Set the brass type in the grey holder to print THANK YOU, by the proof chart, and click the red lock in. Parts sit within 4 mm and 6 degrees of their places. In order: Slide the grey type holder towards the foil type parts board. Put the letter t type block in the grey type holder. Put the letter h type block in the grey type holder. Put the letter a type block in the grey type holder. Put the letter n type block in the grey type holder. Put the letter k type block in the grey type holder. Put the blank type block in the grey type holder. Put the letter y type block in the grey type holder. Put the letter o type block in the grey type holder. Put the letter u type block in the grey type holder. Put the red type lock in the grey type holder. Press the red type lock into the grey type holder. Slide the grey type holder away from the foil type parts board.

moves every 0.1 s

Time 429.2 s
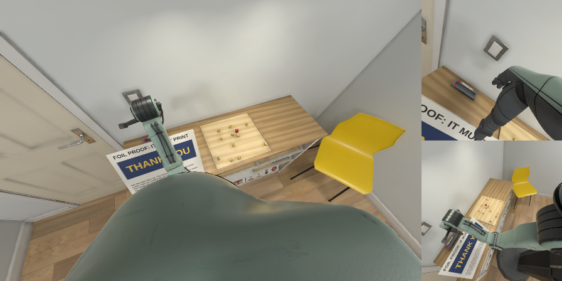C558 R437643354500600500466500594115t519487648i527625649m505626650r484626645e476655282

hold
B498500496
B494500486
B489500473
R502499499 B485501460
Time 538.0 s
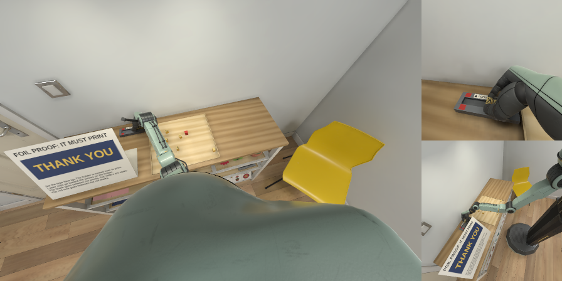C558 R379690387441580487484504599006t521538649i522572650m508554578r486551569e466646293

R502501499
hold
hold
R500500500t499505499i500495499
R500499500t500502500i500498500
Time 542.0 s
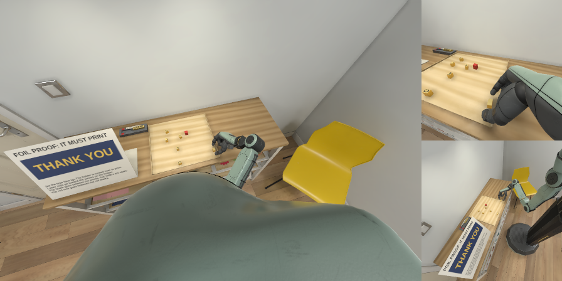C558 R510687347448584484472501596026t519525649i520588650m508552590r487548580e509664257

R497509507500501500500t500506500i500496500
R498511506
R499511503t500505500i500496500
R500508501t500505500i501495500
R500505500t500505500
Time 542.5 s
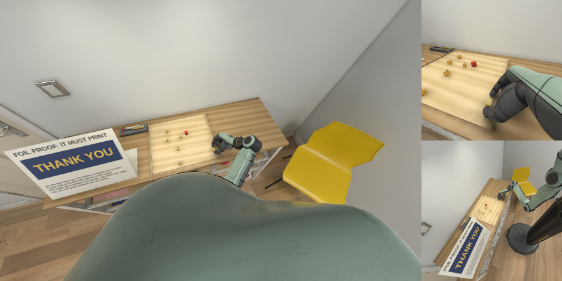C558 R510693349448584484473501596015t520533649i520582650m508552590r487548580e509664258

R500503500t500505500i501495500
Rt500505500i500496500
Rt500505500i500496500
Rt500505500i500496500
Rt499505499i500496500
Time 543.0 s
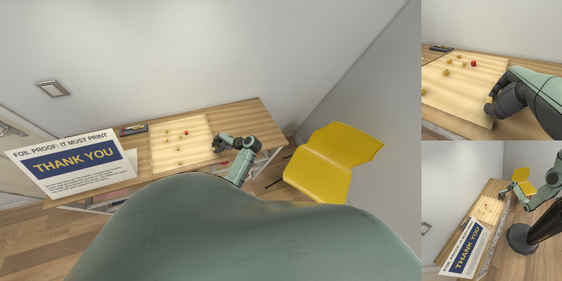C558 R510693349448584484473501596006t520540649i521576650m508552590r487548580e509664257

R500497500t500501499i500499500
R500493500t500505498i500496498m500500498r500500498
R500487500t501506498i501494498m500499496r500500496
R500482500
R489481503499500500500m500500496r500500496
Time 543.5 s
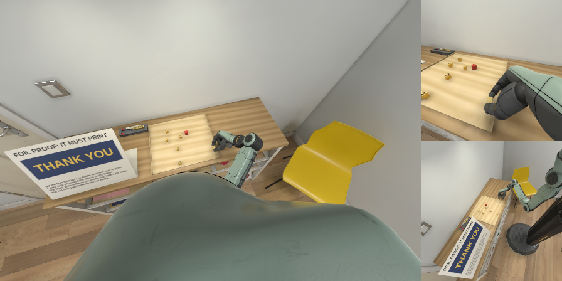C558 R509687349448584484473501596004t520541648i521576650m508551586r487548576e509664258

R469482509m500500496r500500497
R454486513499501500500m500500496r500500497
R449491514498501500500m500500496r500501497
R448495514498501500500
R449496514499502500500m500501497r500501498
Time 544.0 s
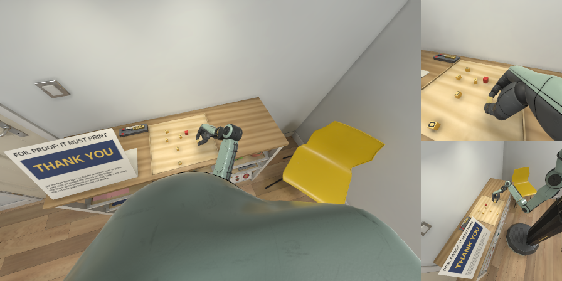C558 R483681356449584482475505597004t520541648i521576650m508552580r487549571e505664260

R449497514499502500500
R449498514m500501498r500501498
R449498514499501500500
R448499515499502499500
R448499515499502500500
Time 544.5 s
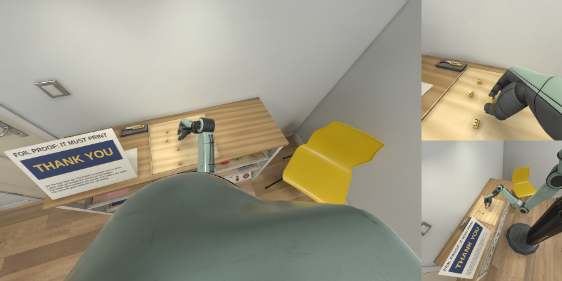C558 R455680364450584481477508597005t520541648i521576650m508553578r487550569e498663266

R448499514499501500500
R449500514499501500500
R449500515499502500500
R449500515
R448501514499502500500
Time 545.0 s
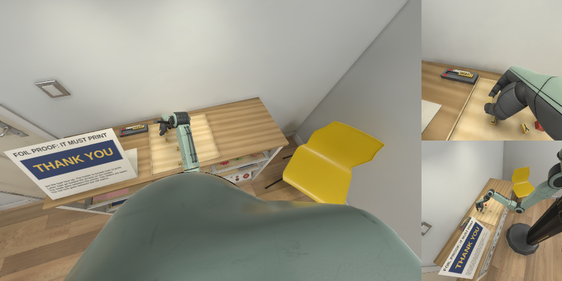C558 R426680372450584479479511597005t520541648i521576650m508553578r487550569e489660276

R448501514
R448501515499501499500
R449502515
R449503515500502500500
R450503514499502500500
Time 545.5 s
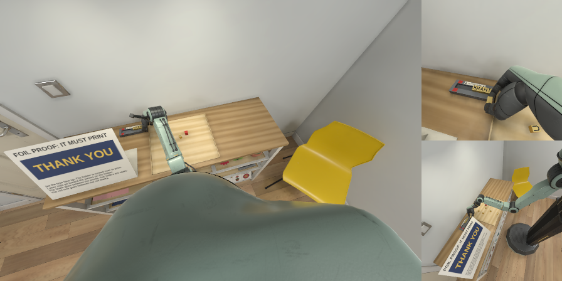C558 R397681380450584478481514597005t520541648i521576650m508553578r487550569e475652288

R451503514
R456504513500501500500
R463505511
R473506508500501500500
R483506505
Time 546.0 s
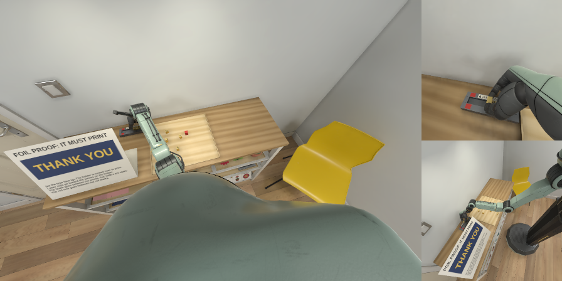C558 R377684386450584477481516597005t520541648i521576650m508553578r487550569e462641297

R491505503501501500500
R497503502
hold
hold
hold
R501504499
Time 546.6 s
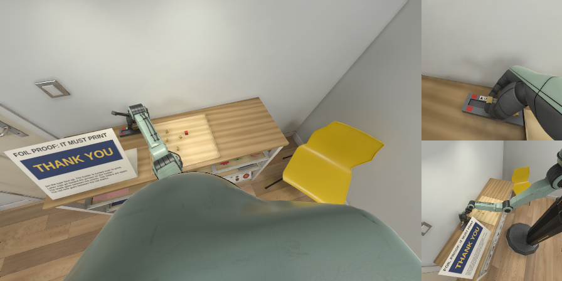C558 R375685386450584478482515597005t520541648i521576650m508553578r487550569e461640298

R501508498500501500500
R501509498
R501507499
R501505500
R500504501
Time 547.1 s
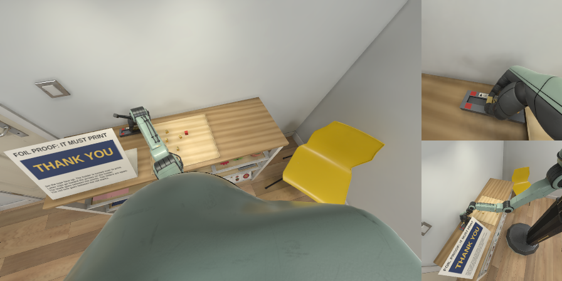C558 R376689386450584478483515597005t520541648i521576650m508553578r487550569e461640297

R500502501
hold
R500501501502500501500
R500501500504500501500
R501501499505500501500
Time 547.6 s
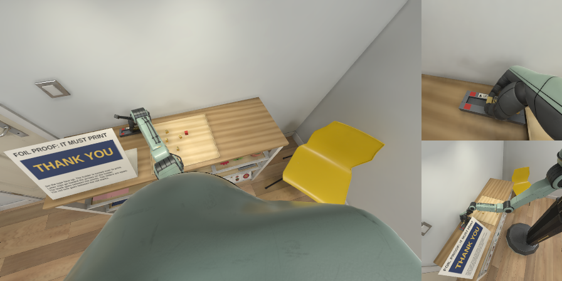C558 R375689386449584481483512598005t520540648i521575650m508553578r487550569e461641296

R502501498506500502500
R502501498506500502500
R502501498506500502500
R502501499504500501500
hold
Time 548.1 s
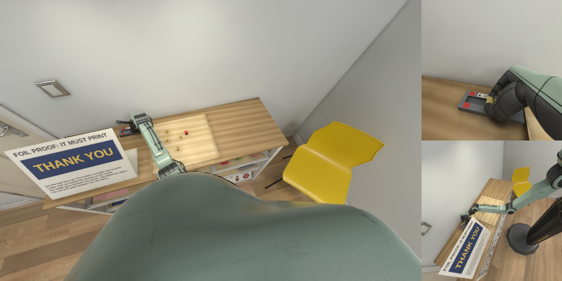C558 R376690386447584490483501598005t521540648i521575650m508553578r487550569e464646291

hold
R500500500t500504499i500496499
R500499500t500501500i500499500
Rt500499500i500501500
R500497500
R500493500t500499500i500501500
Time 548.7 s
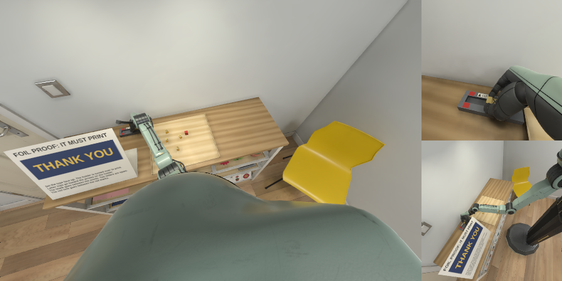C558 R377689386447584490483501598007t520539648i521577650m508553578r487550569e464646291

R501490500t500499500
R508486498501498496500t500494500i500504500m500499503r500499504
R517484496502496491500t500490500i499508500m500499506r500499506
R525486495504495487500t499488500i498511500m500500504r500499507
R530490494505495485500t499491500i499507500m499500507r500499506
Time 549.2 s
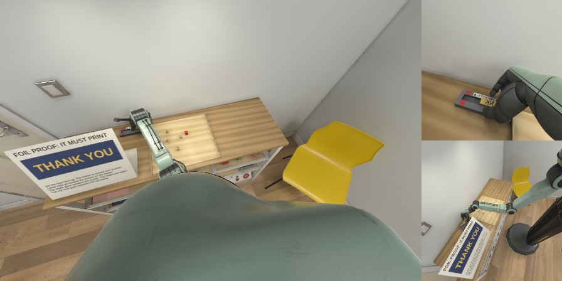C558 R384682384458590491478499598020t520530649i520585650m508552583r487549575e466647290

R532493493505494485500m499500506r500499504
R532495493505493484500m500500503
R532497493506494484500i500499500m500501502r500500501
R532497493506494484500
R533498492506494484500m500500502r500500501
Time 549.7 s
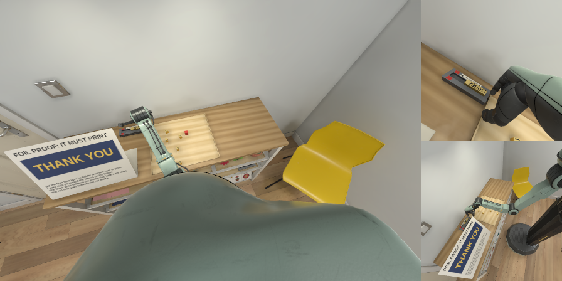C558 R403680381486599499467497594026t519525648i520588650m508552588r487548579e470651286

R533499492507493485500m500500501
R533500492507493485500
R533500492508494485500
R534501491508494485500
R534502491508494485500
